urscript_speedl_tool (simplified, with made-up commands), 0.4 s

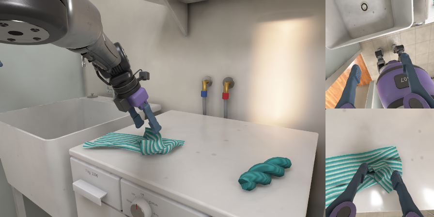R -50 201 615, 34 88 33, 69 0 -72, 60. L -563 21 743, 0 100 0, 81 0 -59, 100. Camera 273, -1 24 97, 100 2 0

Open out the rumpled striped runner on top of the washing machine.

right: speedl(in_tool([-0.022, 0.004, 0.052, 0.00, 0.00, 0.00]), a=5)
right: rq_move(101)
left: speedl(in_tool([0.000, 0.000, 0.000, 0.00, 0.00, 0.00]), a=5)
left: rq_move(0)
